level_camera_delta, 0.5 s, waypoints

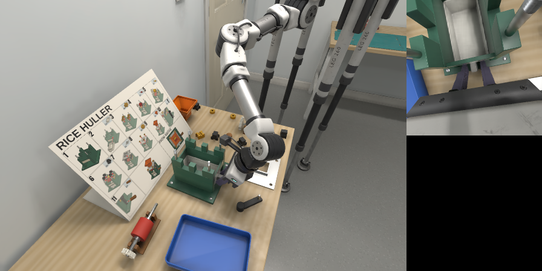R 48 578 399, -45 87 21, 42 0 91, 28. Base. Camera 614, -2 69 72, 100 2 0

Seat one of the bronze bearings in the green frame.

R511367504499497498500 B500500500
